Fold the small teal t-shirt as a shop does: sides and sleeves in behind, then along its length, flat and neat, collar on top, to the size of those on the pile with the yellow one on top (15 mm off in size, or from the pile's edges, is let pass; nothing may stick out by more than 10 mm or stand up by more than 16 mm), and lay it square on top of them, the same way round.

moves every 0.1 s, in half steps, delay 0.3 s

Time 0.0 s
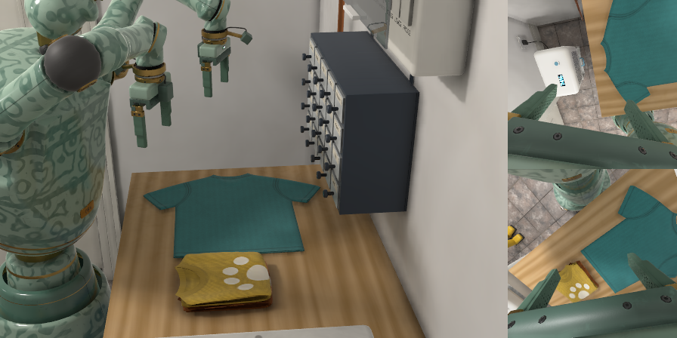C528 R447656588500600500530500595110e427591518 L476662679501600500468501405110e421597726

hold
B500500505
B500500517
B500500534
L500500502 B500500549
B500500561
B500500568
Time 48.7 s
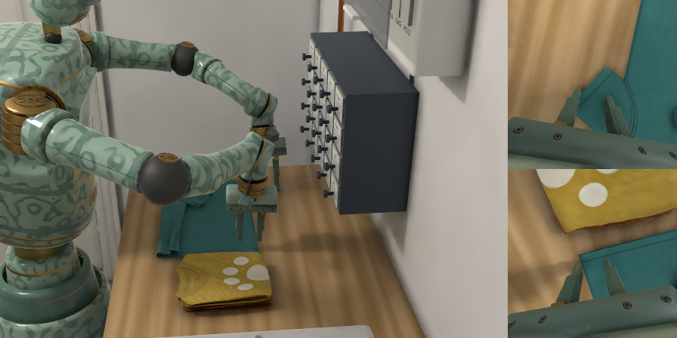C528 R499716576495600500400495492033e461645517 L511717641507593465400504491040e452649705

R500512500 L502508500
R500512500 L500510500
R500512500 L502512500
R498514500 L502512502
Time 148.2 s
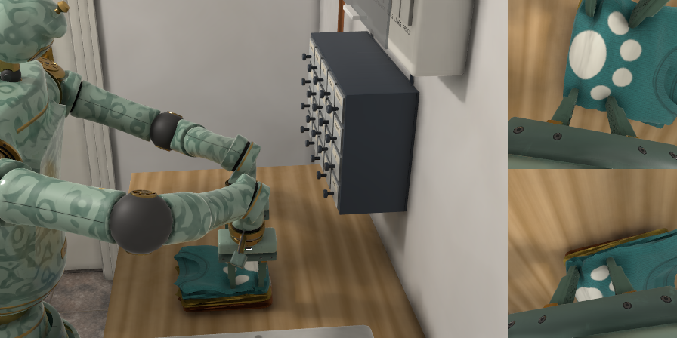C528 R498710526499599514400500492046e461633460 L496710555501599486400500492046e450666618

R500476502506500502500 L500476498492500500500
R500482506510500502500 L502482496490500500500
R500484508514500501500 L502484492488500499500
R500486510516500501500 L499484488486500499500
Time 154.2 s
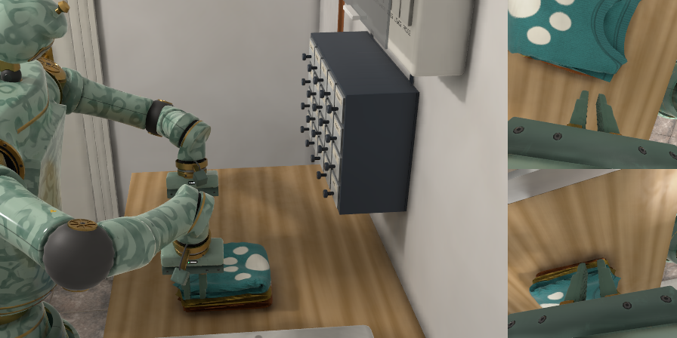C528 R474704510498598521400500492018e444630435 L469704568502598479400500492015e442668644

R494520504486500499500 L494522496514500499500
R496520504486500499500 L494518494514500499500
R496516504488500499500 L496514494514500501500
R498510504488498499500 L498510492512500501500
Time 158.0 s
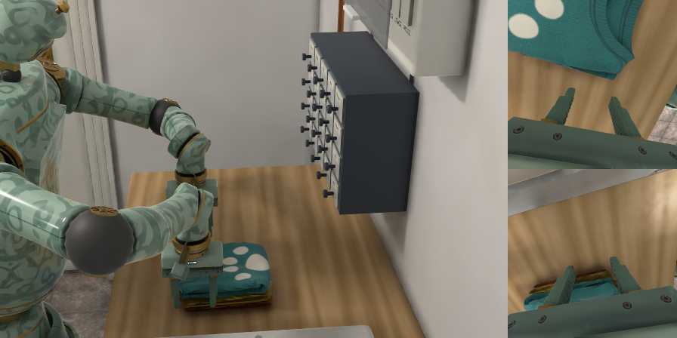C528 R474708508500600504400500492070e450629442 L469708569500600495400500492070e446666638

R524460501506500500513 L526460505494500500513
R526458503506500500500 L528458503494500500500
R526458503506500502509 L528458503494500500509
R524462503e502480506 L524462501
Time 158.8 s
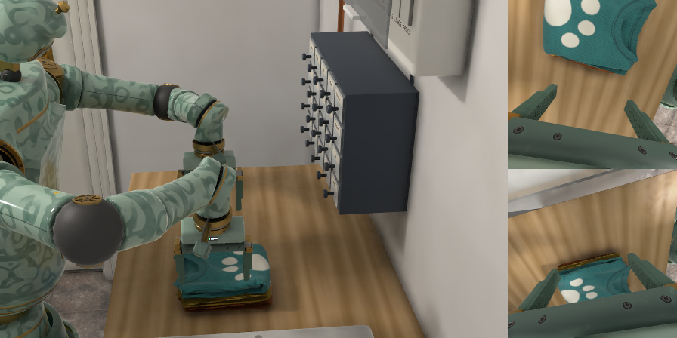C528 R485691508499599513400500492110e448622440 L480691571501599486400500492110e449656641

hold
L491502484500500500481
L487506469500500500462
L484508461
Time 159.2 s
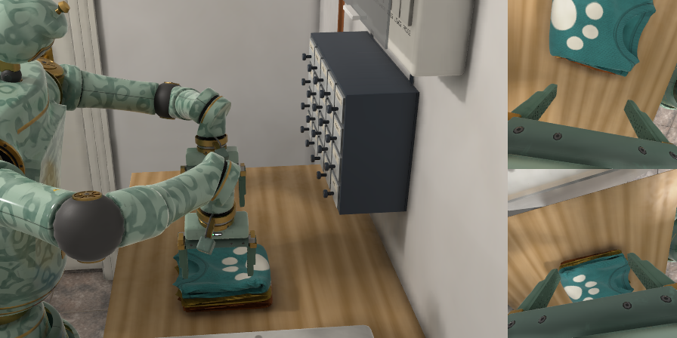C528 R485690508499599514400500492110e448622440 L480690571502599486400500492110e449655640

L482508461500500500482e507510470
L482508463e507512470
L482508463500500500481
L482508463
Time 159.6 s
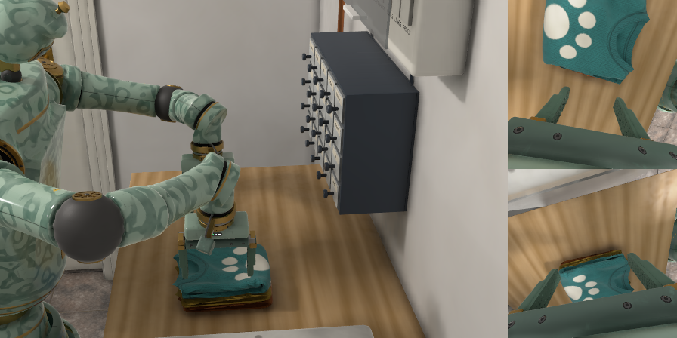C528 R485690508499599514400500492110e448622440 L478692564501599486400500492057e450656637

L484508463500500500497
L489516474
L493524486500500500496
L496530494
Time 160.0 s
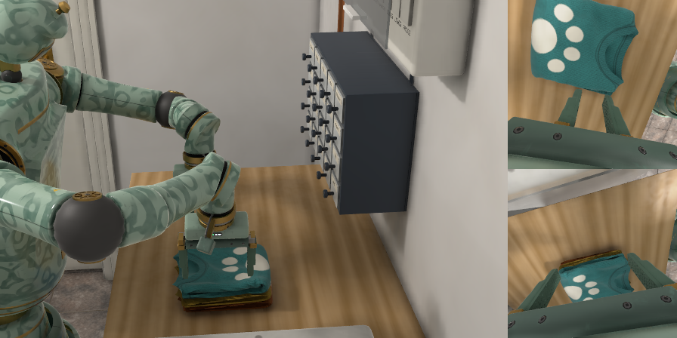C528 R485690508499599514400500492110e448622440 L474694556501599486400500492032e452658631

L496530494498500500497
L496530494
L498526494
L498520496
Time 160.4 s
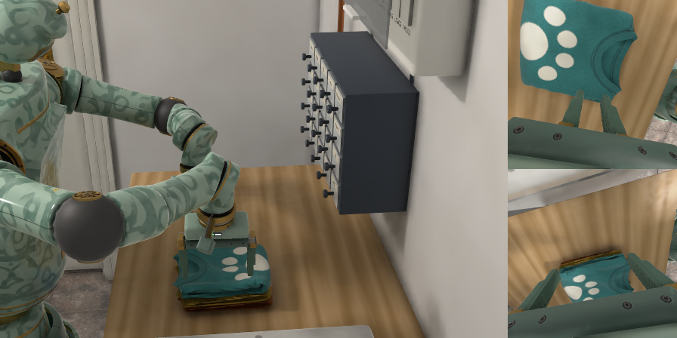C528 R485690508499599514400500492110e448622440 L473699553501599486400500492025e451661627

L498512498
L498510500e492514496
L500512500
L500512500
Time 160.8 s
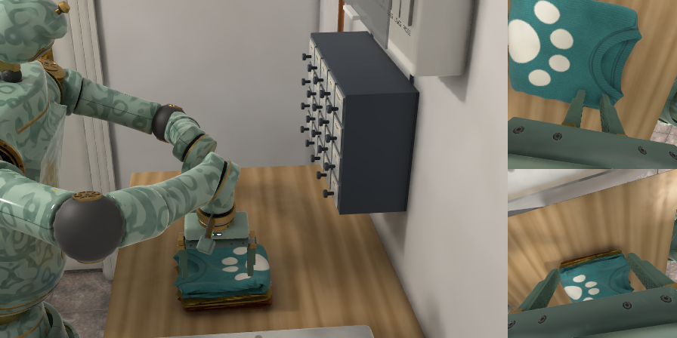C528 R485690508499599514400500492110e448622440 L473705552501599486400500492025e450665627

L498512500
L498510500
L498508500
L500504502
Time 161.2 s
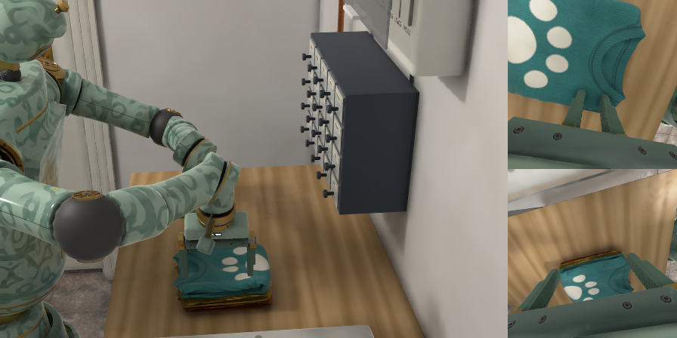C528 R485690508499599514400500492110e448622440 L473707552501599486400500492025e448668626

L500502504
L498500504
L498498504
L498498504
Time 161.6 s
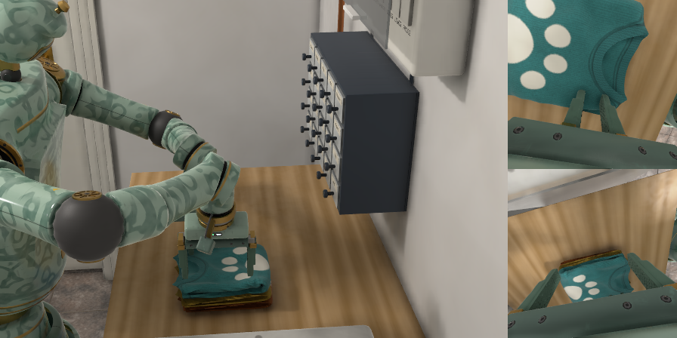C528 R485690508499599514400500492110e448622440 L473709552501599486400500492025e448669626

hold
L498500504
hold
hold
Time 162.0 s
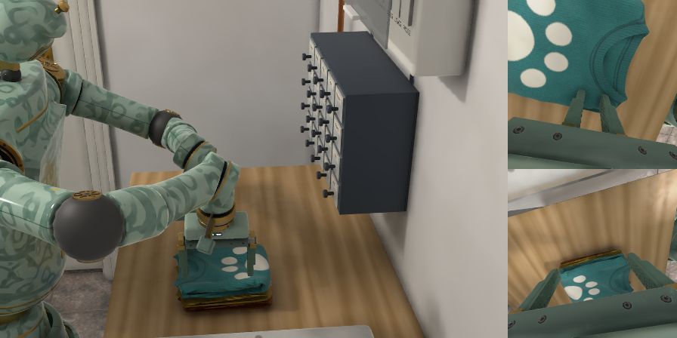C528 R485690508499599514400500492110e448622440 L473709553501599486400500492025e447669627

hold
L498498502
L498498504
hold
L500498504
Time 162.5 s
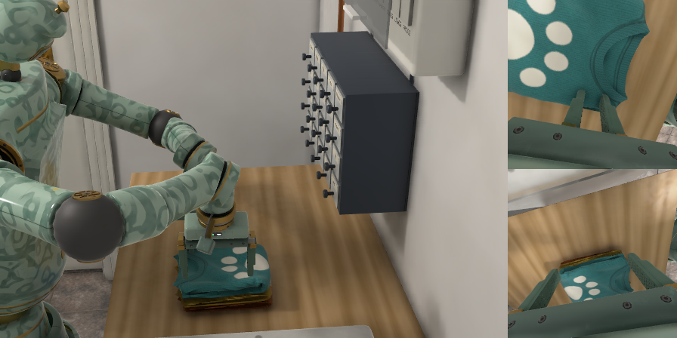C528 R485690508499599514400500492110e448622440 L473709554501599486400500492025e447669627

L500498504
L498498504
hold
hold
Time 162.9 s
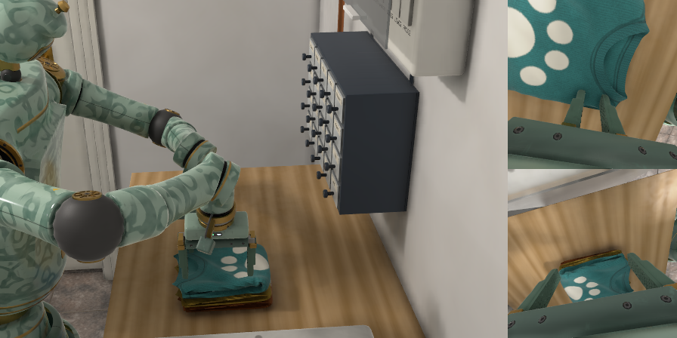C528 R485690508499599514400500492110e448622440 L473708555501599486400500492025e447669628

hold
L500494500
L500488502
L498486502
L498488500
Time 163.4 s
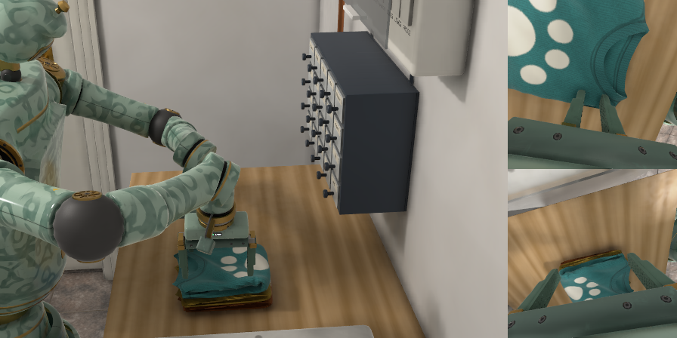C528 R485690508499599514400500492110e448622440 L473708555501599486400500492025e447669629

L500486500
L500484500500500500505
L502480506
L502474510500500500508
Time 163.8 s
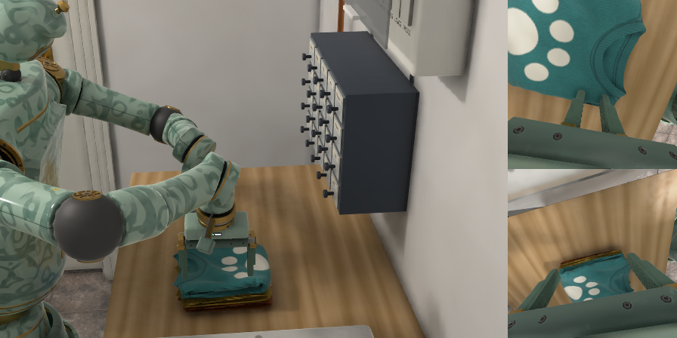C528 R485690508499599514400500492110e448622440 L473706555501599486400500492025e448667629

L504468512
L504468512500500500515
L509476518
L511482524500500500523
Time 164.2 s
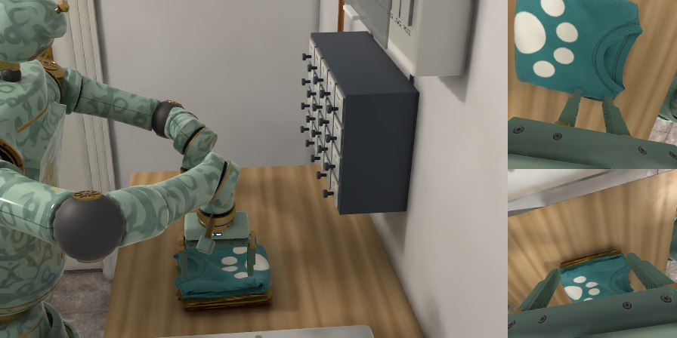C528 R485690508499599514400500492110e448622440 L473701556501599486400500492035e449664630

L513482529
L515478535500500500522e497492522
L518478537
L516480537502500500515
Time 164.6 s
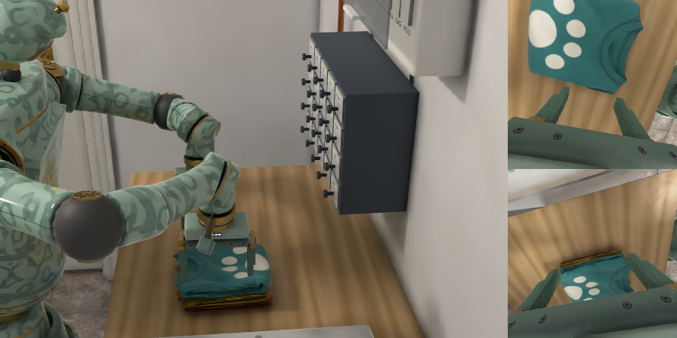C528 R485690508499599514400500492110e448622440 L475696560501599485400500492073e450660633

L515482533
L511484528
L507490516
hold
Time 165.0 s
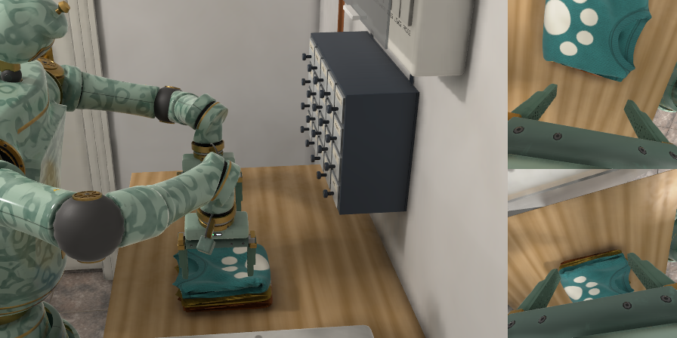C528 R485690508499599514400500492110e448622440 L479692568501599486400500492110e449657638

hold
hold
hold
hold
hold
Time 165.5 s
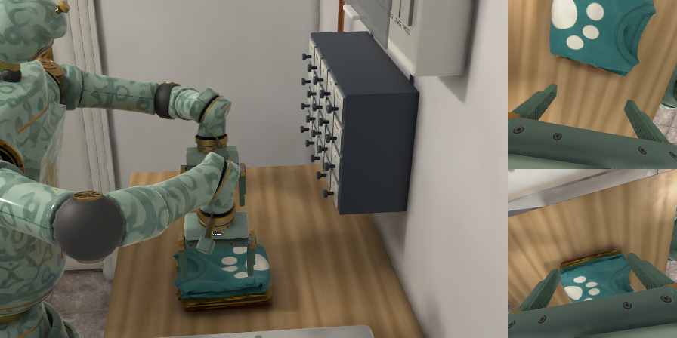C528 R485690508499599514400500492110e448622440 L480690571501599486400500492110e449656641

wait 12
L486514497496500500479
L476528493494500500460
L470534493492500500460
L470534491492500498460
L470534491492500498500
L470534491492500500460
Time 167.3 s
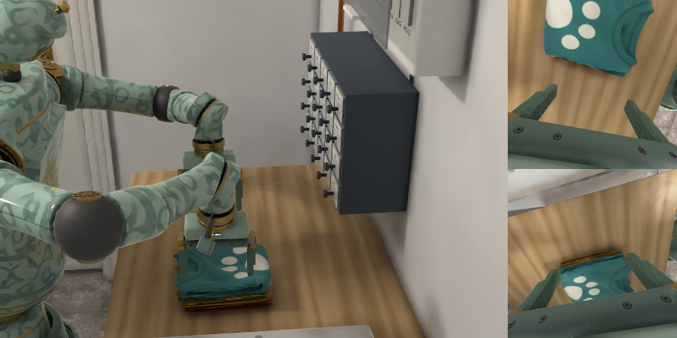C528 R485690508499599514400500492110e448622440 L477694570501599483400500492110e446660642

L470534491492500500460e474542505
L472534491494500500468
L482528493496500500500
L492522494
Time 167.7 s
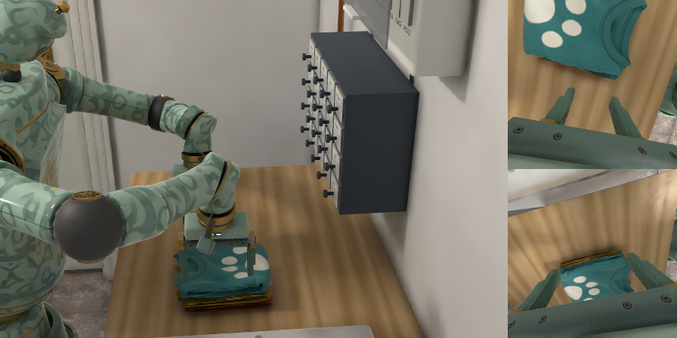C528 R485690508499599514400500492110e448622440 L471702568502597478400500492041e441669644

L494522494498500500500
L494524492498500498496
L494524492498500498500
L496518492
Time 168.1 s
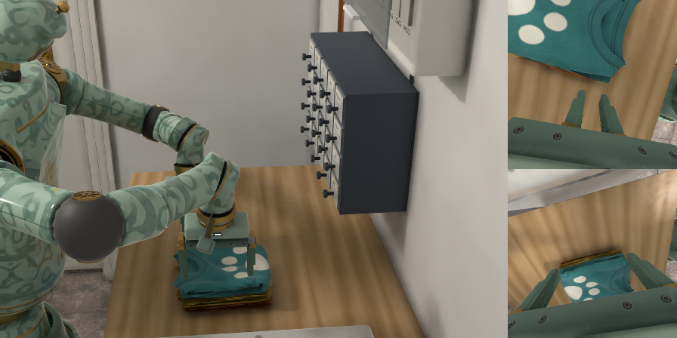C528 R485690508499599514400500492110e448622440 L468707567502597476400500492023e439673644

L498510494
L500502494
L500500494
L500500494
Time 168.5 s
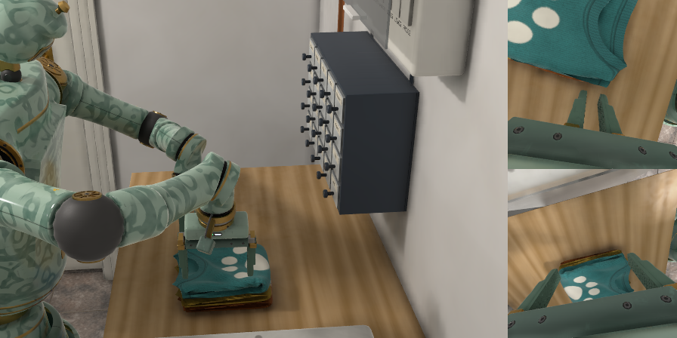C528 R485690508499599514400500492110e448622440 L467712566502597474400500492019e437677643

L500500492
L500498490
L500498490
L500498490
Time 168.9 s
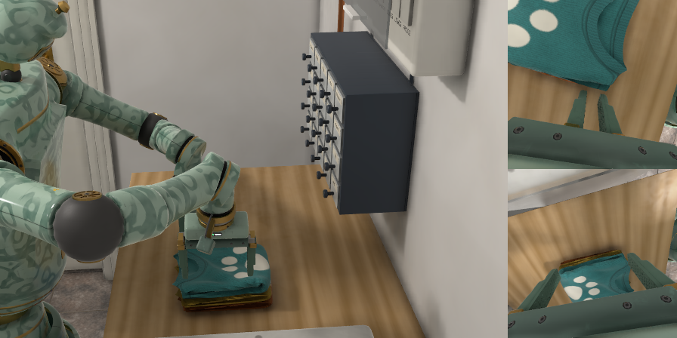C528 R485690508499599514400500492110e448622440 L467713564502597474400500492019e437677642

L500500490
L500500490
L500500492
L500498492
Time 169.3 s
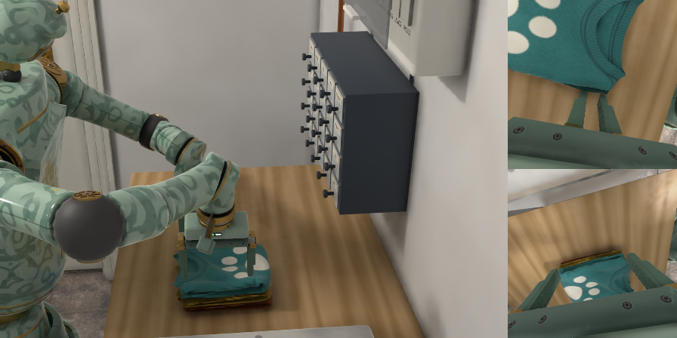C528 R485690508499599514400500492110e448622440 L467713562502597474400500492019e438677640

L500498492
L500498494
hold
hold
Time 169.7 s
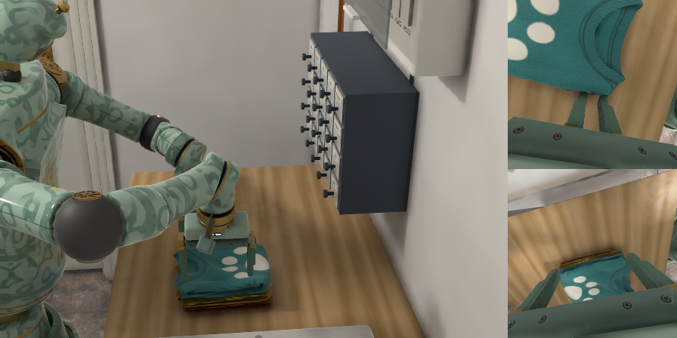C528 R485690508499599514400500492110e448622440 L467713560502597474400500492019e439677638

L498500500
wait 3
L498498504
L498498508
L498498510
L498498510
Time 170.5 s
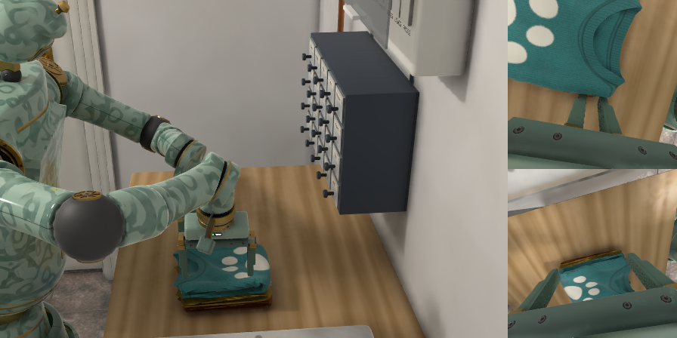C528 R485690508499599514400500492110e448622440 L467713560502597474400500492019e439677638

L498498508e494506506
L498498510
L498498510
L498496510
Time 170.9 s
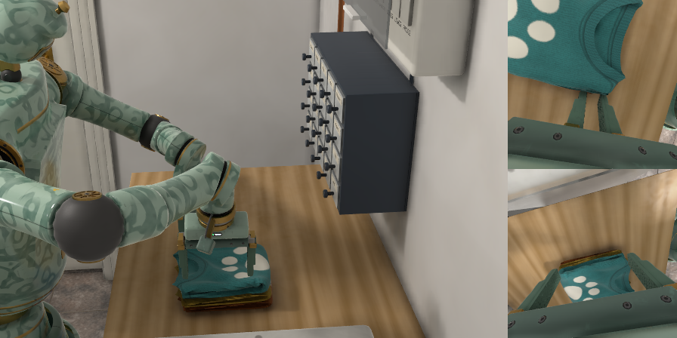C528 R485690508499599514400500492110e448622440 L467713561503597474400500492019e438677640

L498498508
L500496508
L506484510
L512468509502500500504
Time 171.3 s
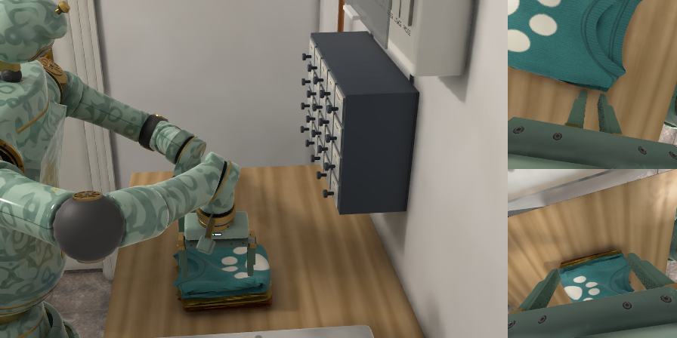C528 R485690508499599514400500492110e448622440 L467712563502597474400500492019e437677641

L516462509
L518464507502500500506
L522472503502500500500
L528480499504500500500
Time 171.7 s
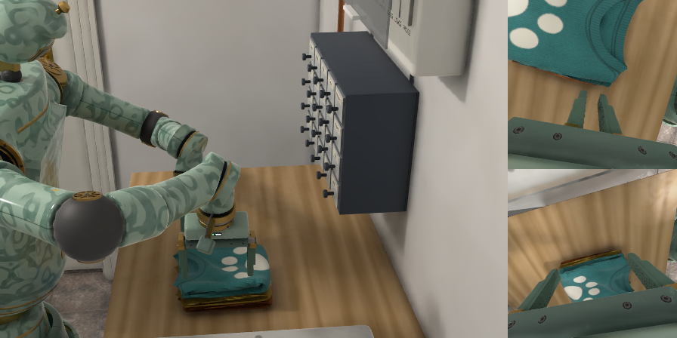C528 R485690508499599514400500492110e448622440 L468709565502597475400500492019e439675643

L536482495504500502500
L540480494504500500505
L538482494504500500500
L532486495
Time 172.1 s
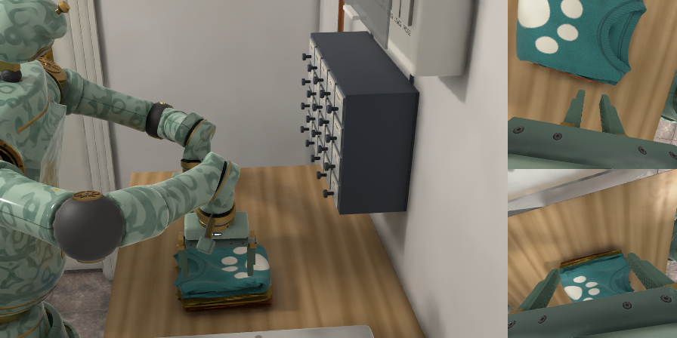C528 R485690508499599514400500492110e448622440 L473703566502597476400500492025e442669642

L518490497
hold
L500498500
hold
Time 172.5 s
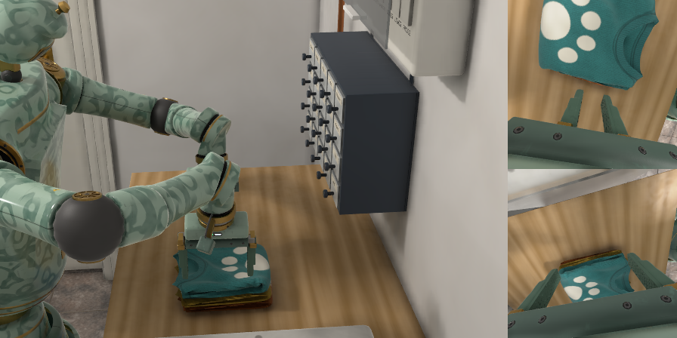C528 R485690508499599514400500492110e448622440 L481700565501598479400500492030e447665637

R500500500500500500491
R504504508 L506500496e500506490
R511508516500500500484 L512500492502500500500
R517512521 L518502489
